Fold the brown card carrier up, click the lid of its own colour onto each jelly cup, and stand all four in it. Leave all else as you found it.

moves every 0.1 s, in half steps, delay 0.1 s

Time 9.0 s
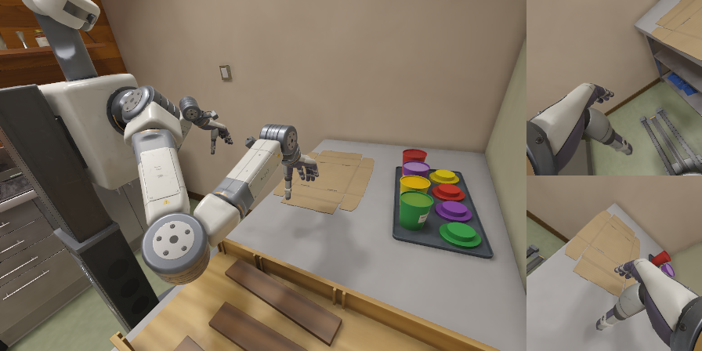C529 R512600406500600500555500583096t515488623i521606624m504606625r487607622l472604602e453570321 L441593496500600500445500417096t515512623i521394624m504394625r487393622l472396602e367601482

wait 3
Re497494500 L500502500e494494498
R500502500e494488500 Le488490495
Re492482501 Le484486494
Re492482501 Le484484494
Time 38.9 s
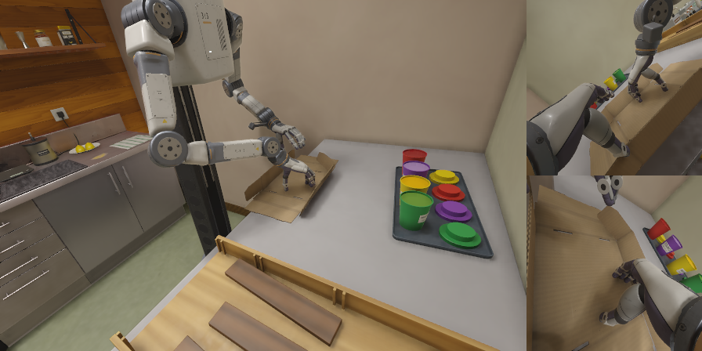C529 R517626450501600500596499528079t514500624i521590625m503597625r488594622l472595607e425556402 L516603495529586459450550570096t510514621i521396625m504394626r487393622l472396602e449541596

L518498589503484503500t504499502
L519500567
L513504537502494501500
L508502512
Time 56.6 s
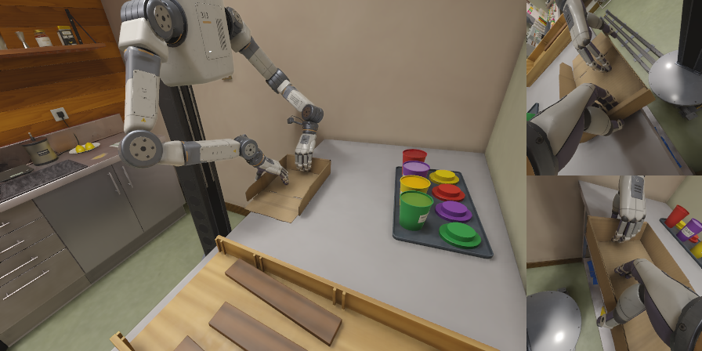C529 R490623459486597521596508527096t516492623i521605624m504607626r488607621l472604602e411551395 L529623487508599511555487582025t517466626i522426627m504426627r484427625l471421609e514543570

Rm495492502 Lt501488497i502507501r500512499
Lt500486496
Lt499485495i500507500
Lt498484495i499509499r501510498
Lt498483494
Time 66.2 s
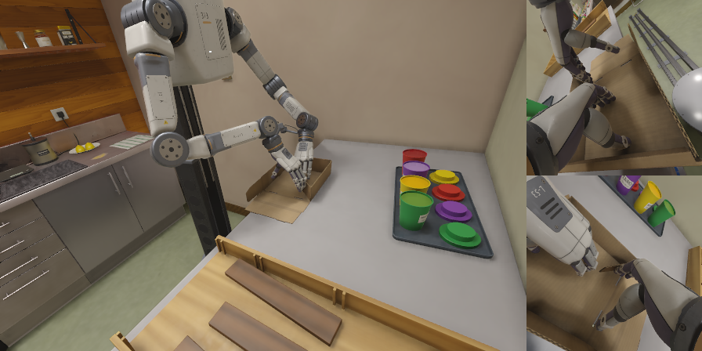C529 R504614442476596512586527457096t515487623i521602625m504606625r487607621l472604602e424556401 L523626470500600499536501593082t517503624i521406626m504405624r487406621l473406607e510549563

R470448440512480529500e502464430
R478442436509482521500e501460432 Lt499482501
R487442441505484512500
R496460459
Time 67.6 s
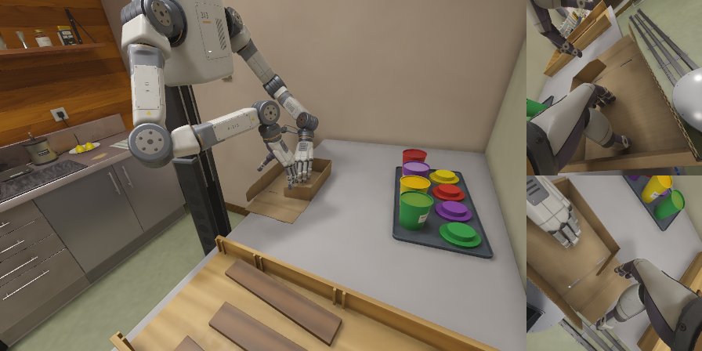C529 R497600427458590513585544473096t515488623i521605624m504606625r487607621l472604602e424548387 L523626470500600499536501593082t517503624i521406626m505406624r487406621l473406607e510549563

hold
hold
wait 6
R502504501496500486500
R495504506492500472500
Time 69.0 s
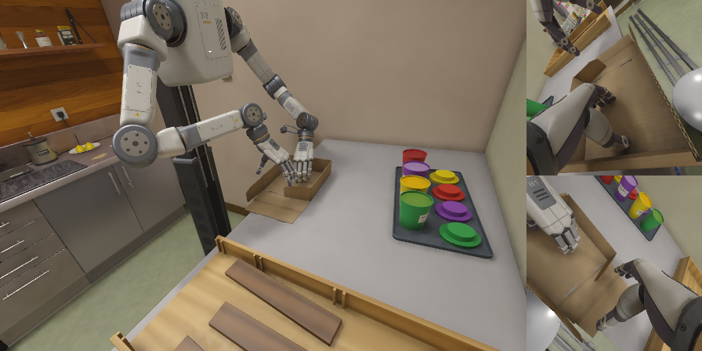C529 R495600429484599505594517470096t515488623i521605624m504606625r487607621l472604602e410547388 L523626470500600499536501593082t517503624i521406626m505406624r487406621l473406607e510549563

R484504513489500461500
R480506514487500463500
R478506516487500463500e434490522
R476506516489502461500e435490526
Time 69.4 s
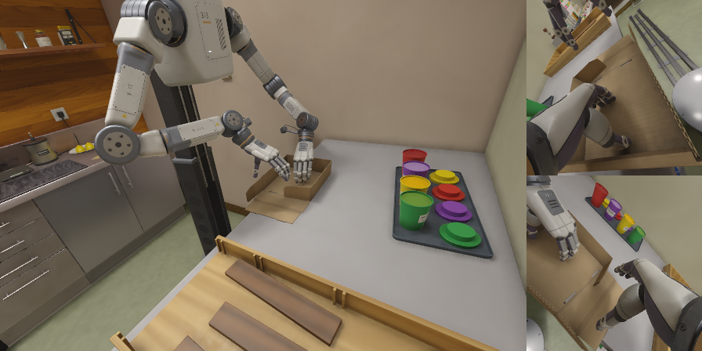C529 R492601432510599497595490469096t515488623i521605624m504606625r487607621l472604602e397545391 L523626470500600499536501593082t517503624i521406626m505406624r487406621l473406607e510549563

R472506518487500460500e434488530
R463508521487500460500e432486536
R444510525487500463500e429480539
R433516529488500465500e435480536
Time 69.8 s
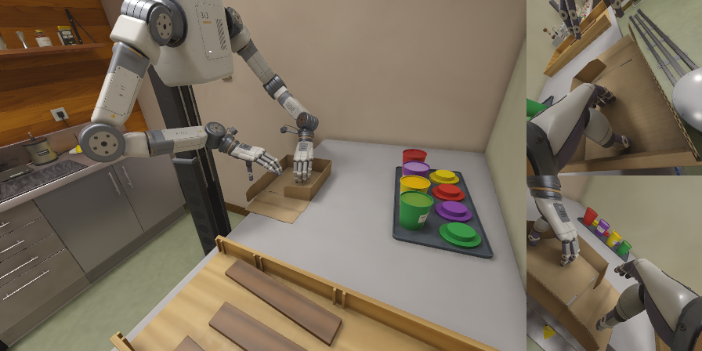C529 R484602436535593489588463471096t515488623i521605624m504606625r487607621l472604602e384542398 L523626470500600499536501593082t517503624i521406626m505406624r487406621l473406607e509549563

R446538522492500475500
R479560509496500486500
R519560484498502496500
R544544467500504500500
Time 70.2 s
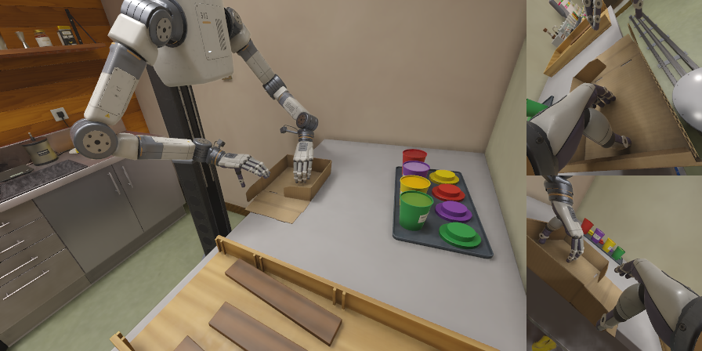C529 R478610439546588485583452473096t515488623i521605624m504606625r487607621l472604602e380542403 L523626470500600499536501593082t517503624i521406626m505406624r487406621l473406607e510549563

R562522456500508500500
R569512454500512503500
R575506465500516503500
R583502477500520503500
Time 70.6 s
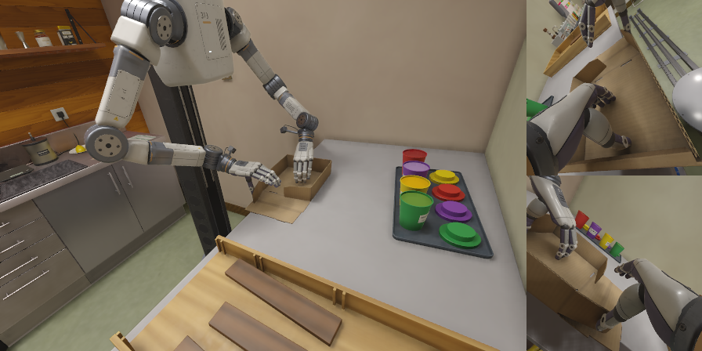C529 R489613431544588482581452467096t515487623i521605624m504606625r487607621l472604602e387547404 L523626470500600499536501593082t517503624i521406626m505406624r487406621l473406607e510549563

R584502501500516503500e554542541
R582502521502512504500t500502501e557542544
R571504540502504504500e554536544
R561504555503498505500e547532546
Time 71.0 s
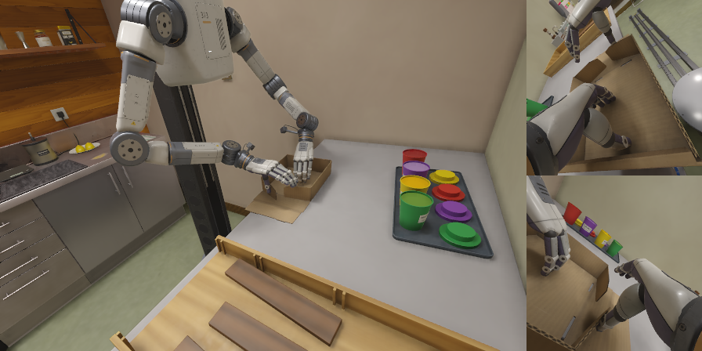C529 R504613434541589479579454459096t515487623i521605624m504606625r487607621l472604602e397555413 L523626470500600499536501593082t517503624i521406626m505406624r487406621l473406607e510549563

R545508568505494510500t501502501e539524544
R531510571508494515500e534520543
R514512573508494518500e524516539
R501510567508494518500
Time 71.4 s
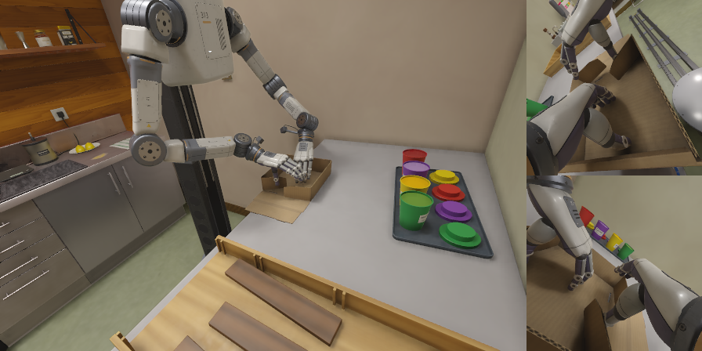C529 R509615447534593484584462461096t515489623i521605624m504606625r487607621l472604602e404559421 L523626470500600499536501593082t517503624i521406626m505406624r487406621l473406607e509549563

R495508546505496512500
R497502519t501499500
R505496473498502496500
R512486434495506488500
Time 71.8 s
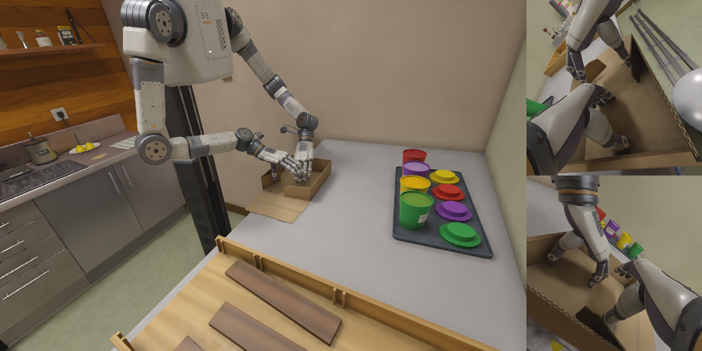C529 R508615452531594486586466461096t515489623i521605624m504606625r487607621l472604602e404560423 L523626470500600499536501593082t517503624i521406626m505405624r487406621l473406607e510549563

R500472408492508482500t501499500
R482456405490508481500t500499500e457472439
R467444422493506486500
R466438442
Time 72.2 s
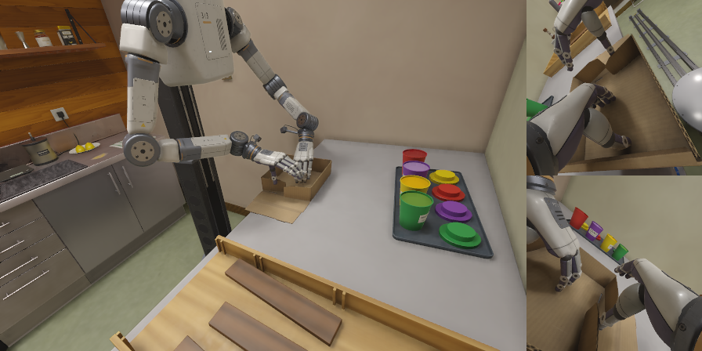C529 R505607435540589479579455460096t516488623i521605624m504606625r487607621l472604602e397555413 L523626470500600499536501593082t517503624i521406626m505406624r487406621l473406607e510549563

R479456469500502497500
R493480483 Lt498484501i500505501m499504501
Lt498487501
Lt498490501i500503500m499503501
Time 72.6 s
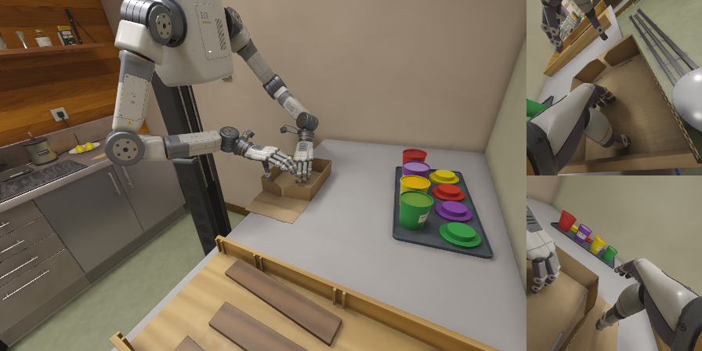C529 R501601431542588479578453459096t516488623i521605624m504606625r487607621l472604602e393552409 L523626470500600499536501593078t517499625i521407626m505406625r487406621l473406607e510549563

Lt499492501
Lt498493501i500502500m499502501
L501540514503500500500t498495500
Lt498496500i500501500
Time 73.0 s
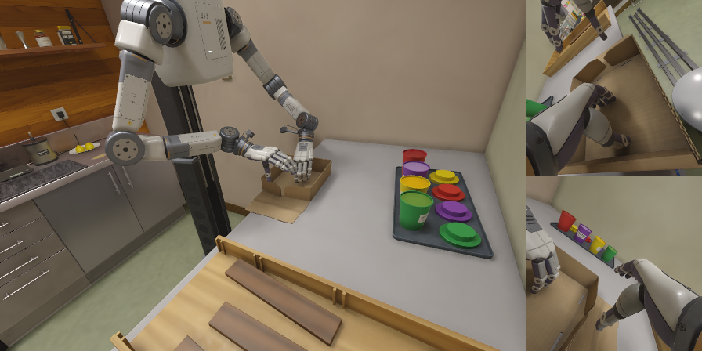C529 R501601431542588479578453459096t516488623i521605624m504606625r487607621l472604602e393552409 L523626470500600499536500593078t517500625i521407626m505407625r487406621l473406607e510549563

hold
R487510497500502500500t499513502i500488501m500488500r500488500l500492505 Lt498498501m499501501
R458522493497502497500 Li500501500
R428536488495502493500t500513501i500488500m500489500r500488500e452470488
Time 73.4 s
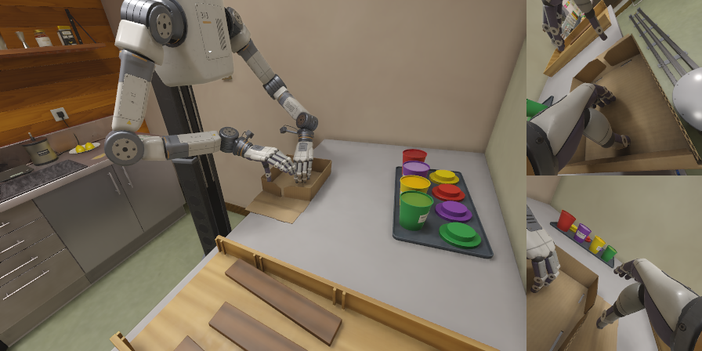C529 R498602431542588478578453459084t515496625i521595626m504597626r488597622l472598605e390551409 L523626470500600499536500593078t517500625i521407625m505407624r487406621l473406607e509549563

R414542486494502489500i500490500m500488500r500488500l501493503e449466482 Lt498498500
R407546483494502489500i500489500m500488500r500488500l501492503
R405548484494502489500i500489500m500488500r500488500l501491502
R417550486494502489500t500502498i500496500m500495500r500495500l500488501
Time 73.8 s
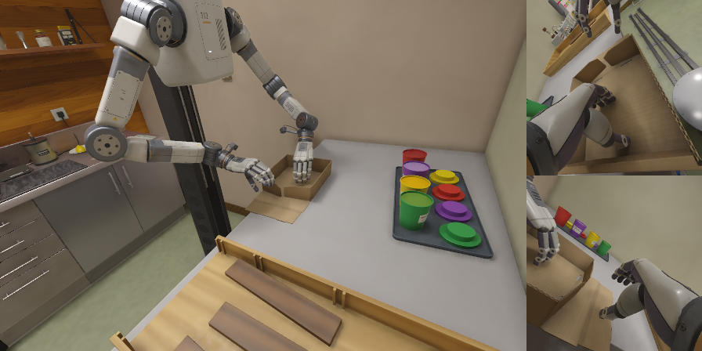C529 R480610428548584474573445460063t515504625i521581626m504582626r488583622l473588609e381544406 L523626470501600499536500593078t517500624i521407625m504407624r487406621l473406607e510549563

R434556488494504489500t500508499i500496500m500495500r500495500l500495500
R459560489495506490500t500510500l500496500
R478566492494506492500t500502500i500497500l500498500
R496560489495506493500t500513499i500491499m500495499 Lt499498500
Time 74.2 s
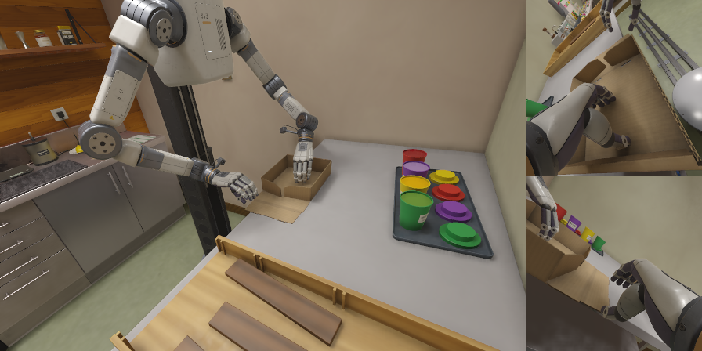C529 R470621426554578469568438460051t515512625i521578626m504578626r488578622l473581609e380545409 L523626470501600499536500593078t516500624i521407625m504407624r487406621l473406607e509549563

R509548487495506496500t500504500i500498500m500498500
R523532483498506499500t501516498i500494499m500496499
R528522482500506500500t500498500i500505500m500502500
R527514484i500504500 Lt498499501
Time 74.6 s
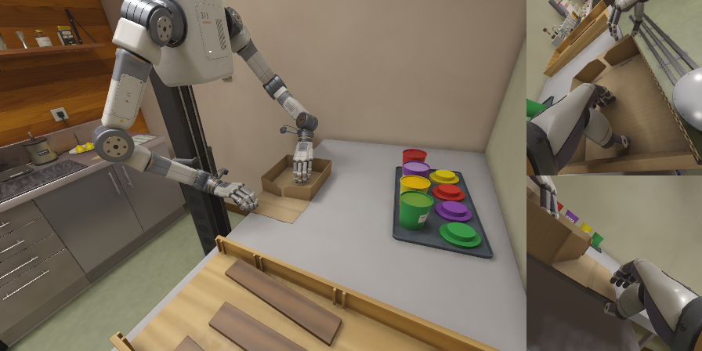C529 R472628423555576465564435459035t516523624i521572625m504574625r488578622l473580609e385549412 L523626470500600499536501593078t517500624i521407625m504407624r487406621l473406607e509549563

Rt499493501
R510502495
hold
hold
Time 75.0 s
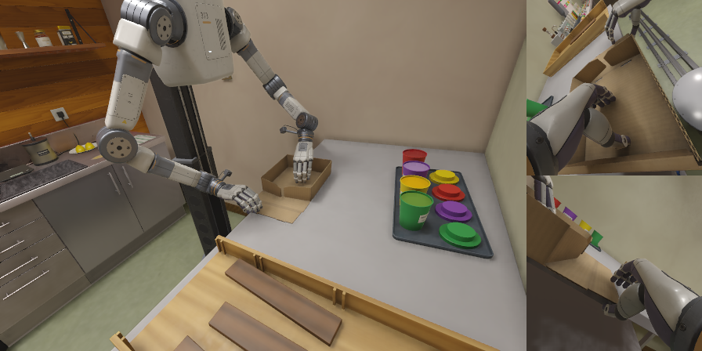C529 R473628422554577465564436459046t515516625i521577625m504577625r488578622l473580609e386550412 L523626470501600499536500593078t516500625i521407625m504407624r487406621l473406607e510549563

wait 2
R507468501502502501500
R507432504
R515406510503500505500
R521404518503500508500
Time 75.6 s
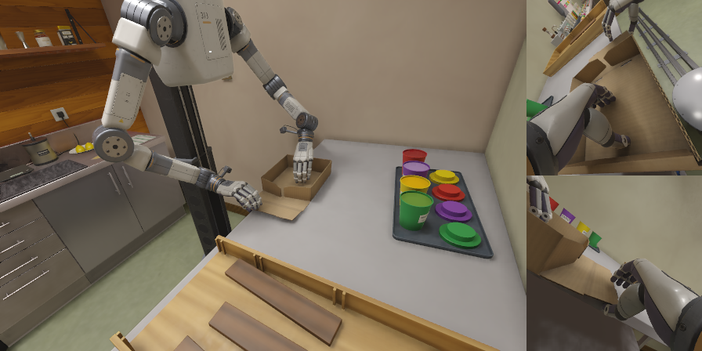C529 R474620422553577465564436457047t515515625i521577625m504577625r488578622l473580609e381546410 L523626470500600499536500593078t517500625i521407625m504407624r487406621l473406607e510549563

R535408530505500510500t500502499
R543416542506500511500
R552428556508500512500t500504499e505512525
R559438564510500513500t502505500
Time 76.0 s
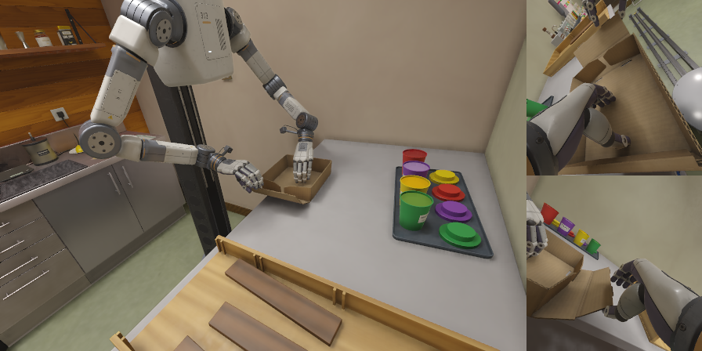C529 R479603429548582468569442455049t513513624i521577625m504577625r488578622l473580609e378545411 L523626470501600499536500593078t516500625i521408625m504407624r487406621l473406607e510549563

R565458572510500516500t503505500
R567474576513500519500t504505500
R557494562516500524500t503502500
R548506542519500530500t500499500
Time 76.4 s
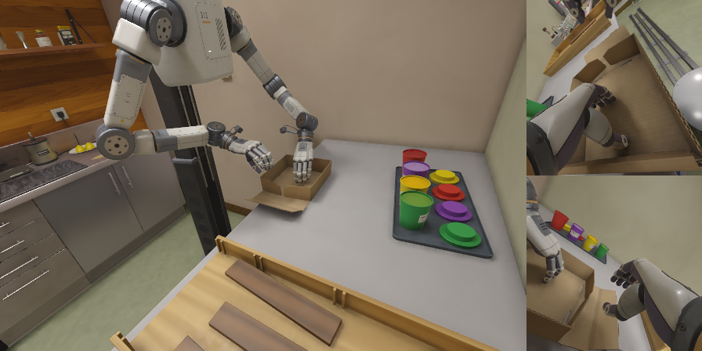C529 R490596443539589474574454451043t515519624i521577625m504577625r488578622l473580609e385552424 L523626470501600499536500593078t516500625i521408625m504407624r487406621l473406607e509549563

R536516523522500535500
R525520514524500537500t499498500e542524518
R516522509522496535500
R515522507519490533500
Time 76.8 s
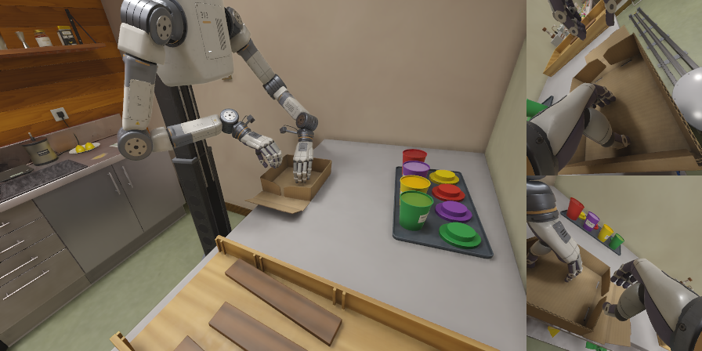C529 R494599448518598488582479446045t515517624i521577625m504577625r488578622l473580609e392556428 L523626470501600499536500593078t516500625i521407625m504407624r487406621l473406607e509549563

R510520504513480525500
R508518499508468515500
R507514495503460505500
R508512494502458501500
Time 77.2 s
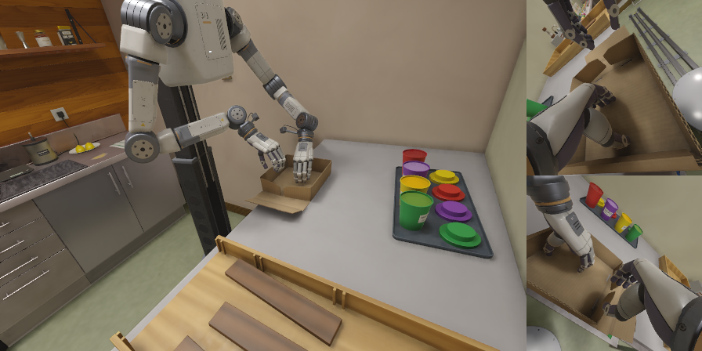C529 R495602449505600498592495462045t515517624i521577625m504577625r488578622l473580609e396557421 L523626470501600499536500593078t516500625i521407625m504407624r487406621l473406607e510549563

R508510494502458501500
R509510492502456501500
R509510492500458500500
R511512491500458500500
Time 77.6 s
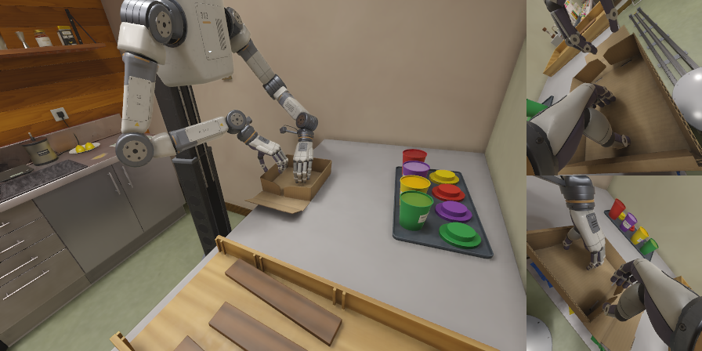C529 R495604448505600499599495486045t515517624i521577625m504577625r488578622l473580609e399553407 L523626470501600499536500593078t516500625i521407625m504407624r487406621l473406607e509549563

R511512494502458501500
R512512492502458501500e537472424
R512512492502458501500
R513512490500458500500
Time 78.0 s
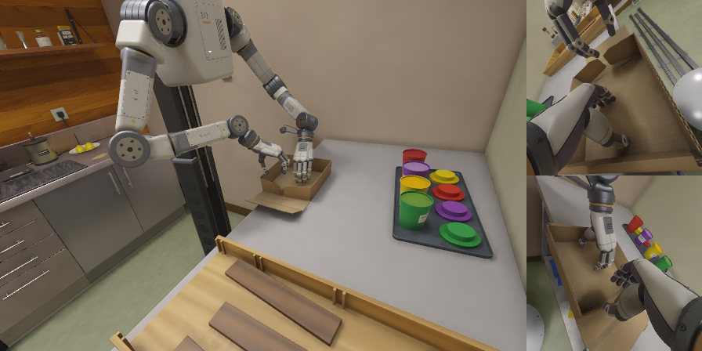C529 R497606447505600501599495514045t515517624i521577625m504577625r488578622l473580609e405548393 L523626470501600499536500593078t516500625i521407625m504407624r487406621l473406607e510549563

R512512492500458500500
R514512493502458501500
R514514493502456501500
R515512492503458500500
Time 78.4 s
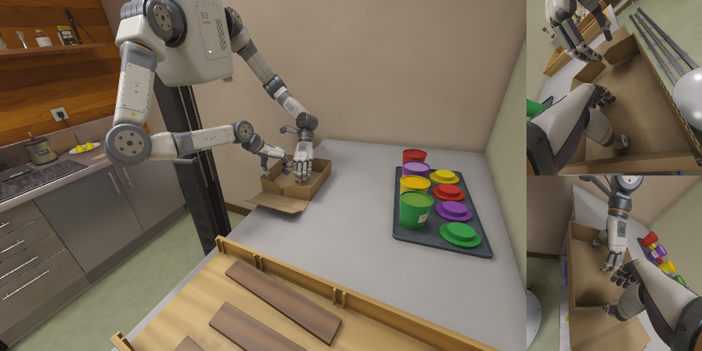C529 R498607446505600502591495542045t515517624i521577625m504577625r488578622l473580609e414542381 L523626470501600499536500593078t516500625i521407625m504407624r487406621l473406607e510549563

R515514492505458497500
R515514492507460495500
R514514493508458494500
R514514493509460492500
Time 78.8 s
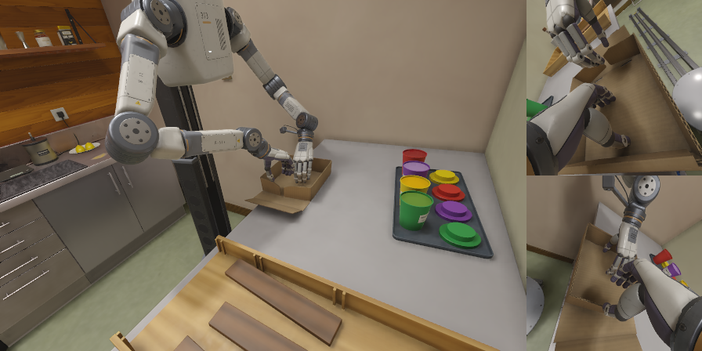C529 R500610445507600506575491565045t515517624i521577625m504577625r488578622l473580609e424535373 L523626470501600499536500593078t516500625i521407625m504407624r487406621l473406607e510549563

R514516493509464492500
R512516495511470494500
R511518496508476497500t500499501e588446478
R510526495499484502500
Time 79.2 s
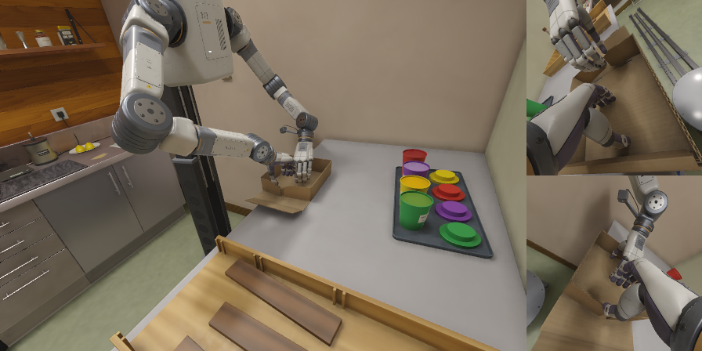C529 R501612444510599514558483580045t515517624i521577625m504577625r488578622l473580609e439525366 L523626470501600499536500593078t516500625i521407625m504407624r487406621l473406607e510549563

R507534498491492508500
R500530503491498508500
hold
Rt503499501
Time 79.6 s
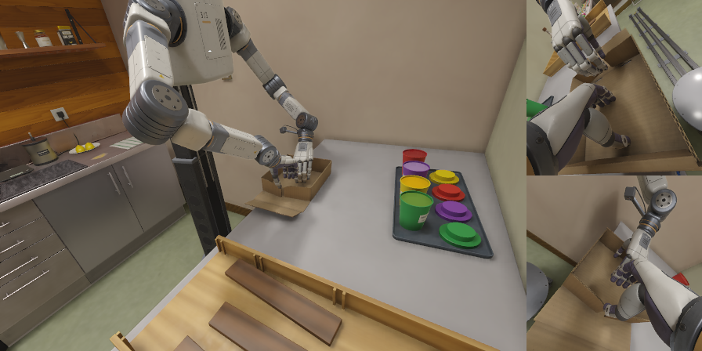C529 R503614443507599509554488583045t512517624i521577625m504577625r488578622l473580609e442525367 L523626470501600499536500593078t516500625i521407625m504407624r487406621l473406607e509549563

Rt504499501
Rt504498501
R500508503t505498501
R503488500502500501500t505498501
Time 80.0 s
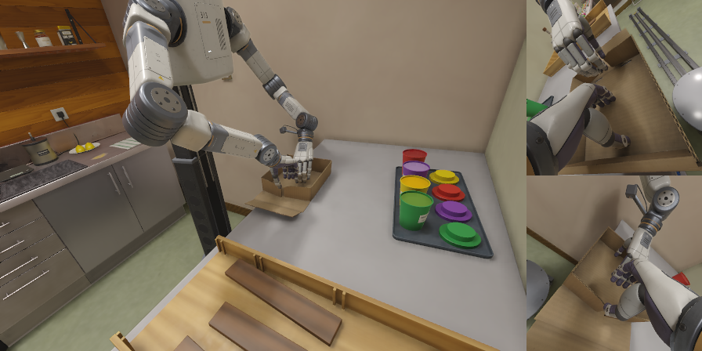C529 R503614443507599509554489583044t513517624i521577625m504577625r488578622l473580609e442525367 L523626470501600499536500593078t516500625i521408625m504407624r487406621l473406607e509549563

R504470498t505498501
R504456501
R504462501t499500500
R504478501t498501499
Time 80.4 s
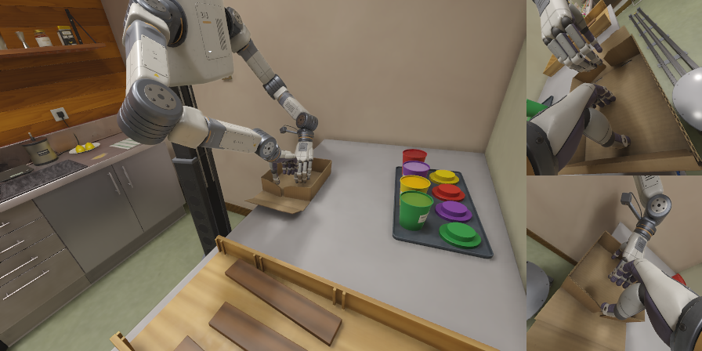C529 R502607443507599509554489583046t517515625i521577625m504577625r488578622l473580609e440523365 L523626470501600499536500593078t516500625i521407625m504407624r487406621l473406607e509549563

R506492500
hold
Rt499500500
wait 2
R497502497499516502500
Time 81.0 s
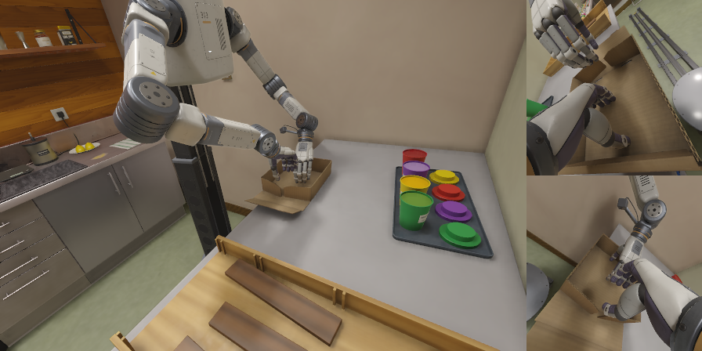C529 R502606443507599509554488583046t515516624i521577625m504577625r488578622l473580609e439522365 L523626470501600499536500593078t516500625i521407625m504407624r487406621l473406607e509549563

R488502495497532503500
R481504491498542506500
R481502489498542506500
R481502489496542505500
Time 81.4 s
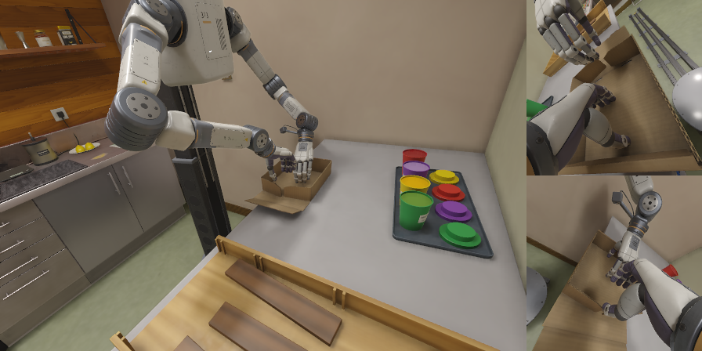C529 R499606442506600507570491571045t515516624i521577625m504577625r488578622l473580609e426529368 L523626470501600499536500593078t516500625i521407625m504407624r487406621l473406607e509549563

R481502489496542505500
R481502489497544503500
R481502486497544503500
R478502486499542502500
